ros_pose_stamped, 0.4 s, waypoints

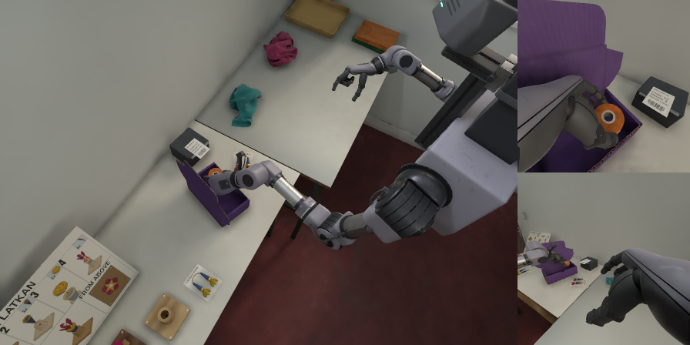R 442 -228 290, -8 64 -76, 87 42 25, 51, tips 15 2 125, 25 91 125, 5 43 74, -11 40 66, -27 38 60. L 589 306 102, 52 -28 -80, -39 -92 7, 35, tips 15 -12 124, 23 -78 126, 5 -45 63, -12 -43 56, -28 -40 51. Base. Camera 100 690 1243, 30 -39 -87, -72 -70 7
right_pose: {position: {x: 0.4423, y: -0.2283, z: 0.2902}, orientation: {x: -0.465, y: -0.815, z: -0.275, w: 0.209}}
right_gripper: {position: 0.0505}
right_thumb: {thumb_x: 0.0152, thumb_y: 0.0017, thumb_z: 0.1249}
right_index: {index_x: 0.0245, index_y: 0.0912, index_z: 0.1254}
right_middle: {middle_x: 0.0050, middle_y: 0.0433, middle_z: 0.0744}
right_ring: {ring_x: -0.0113, ring_y: 0.0399, ring_z: 0.0659}
right_little: {little_x: -0.0270, little_y: 0.0376, little_z: 0.0597}
left_pose: {position: {x: 0.5891, y: 0.3061, z: 0.1021}, orientation: {x: 0.933, y: -0.177, z: 0.299, w: 0.095}}
left_gripper: {position: 0.0345}
left_thumb: {thumb_x: 0.0149, thumb_y: -0.0117, thumb_z: 0.1245}
left_index: {index_x: 0.0233, index_y: -0.0777, index_z: 0.1255}
left_middle: {middle_x: 0.0050, middle_y: -0.0447, middle_z: 0.0626}
left_ring: {ring_x: -0.0118, ring_y: -0.0431, ring_z: 0.0558}
left_little: {little_x: -0.0278, little_y: -0.0402, little_z: 0.0511}
base: {forward: 0.0000, left: 0.0000, turn_left: 0.000}

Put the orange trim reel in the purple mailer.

right_pose: {position: {x: 0.4424, y: -0.2284, z: 0.2903}, orientation: {x: -0.468, y: -0.814, z: -0.277, w: 0.204}}
right_gripper: {position: 0.0504}
right_thumb: {thumb_x: 0.0152, thumb_y: 0.0015, thumb_z: 0.1248}
right_index: {index_x: 0.0248, index_y: 0.0904, index_z: 0.1270}
right_middle: {middle_x: 0.0050, middle_y: 0.0434, middle_z: 0.0739}
right_ring: {ring_x: -0.0111, ring_y: 0.0402, ring_z: 0.0659}
right_little: {little_x: -0.0268, little_y: 0.0379, little_z: 0.0597}
left_pose: {position: {x: 0.6089, y: 0.3098, z: 0.1008}, orientation: {x: 0.934, y: -0.177, z: 0.296, w: 0.097}}
left_gripper: {position: 0.0195}
left_thumb: {thumb_x: 0.0178, thumb_y: -0.0298, thumb_z: 0.1224}
left_index: {index_x: 0.0223, index_y: -0.0602, index_z: 0.1225}
left_middle: {middle_x: 0.0050, middle_y: -0.0447, middle_z: 0.0625}
left_ring: {ring_x: -0.0116, ring_y: -0.0432, ring_z: 0.0558}
left_little: {little_x: -0.0273, little_y: -0.0394, little_z: 0.0510}
base: {forward: 0.0001, left: 0.0001, turn_left: 0.000}
